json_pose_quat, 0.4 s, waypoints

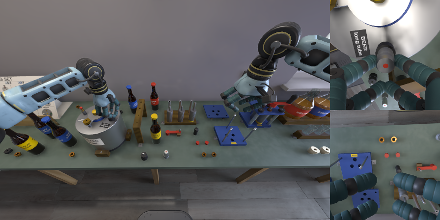R 436 -260 1071, 0 0 -100, 2 100 0, 16, tips 18 -16 109, 19 17 109, -19 16 109, -19 -16 109. L 515 254 962, 0 0 -100, 93 -36 0, 17, tips 20 17 131, 19 -16 131, -19 -5 127, -19 6 127. Base. Head 0 45. Camera 136 0 1370, 70 0 -71, 0 -100 0
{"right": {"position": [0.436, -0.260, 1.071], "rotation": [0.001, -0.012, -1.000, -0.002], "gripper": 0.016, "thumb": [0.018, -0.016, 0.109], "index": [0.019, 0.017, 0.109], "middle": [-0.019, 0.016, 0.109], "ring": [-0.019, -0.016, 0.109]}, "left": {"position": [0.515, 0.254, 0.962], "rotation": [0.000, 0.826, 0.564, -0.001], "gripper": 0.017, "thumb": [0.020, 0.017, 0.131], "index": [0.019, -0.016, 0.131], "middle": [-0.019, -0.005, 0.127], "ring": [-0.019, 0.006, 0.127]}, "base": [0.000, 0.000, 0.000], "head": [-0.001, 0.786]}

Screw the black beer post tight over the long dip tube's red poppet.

{"right": {"position": [0.436, -0.260, 1.072], "rotation": [0.001, -0.012, -1.000, -0.004], "gripper": 0.017, "ring": [-0.019, -0.016, 0.108]}, "left": {"position": [0.512, 0.255, 0.963], "rotation": [0.000, 0.871, 0.492, -0.002], "gripper": 0.003, "thumb": [0.019, -0.005, 0.121], "index": [0.020, 0.016, 0.114], "middle": [-0.019, 0.014, 0.116], "ring": [-0.019, -0.013, 0.116]}}
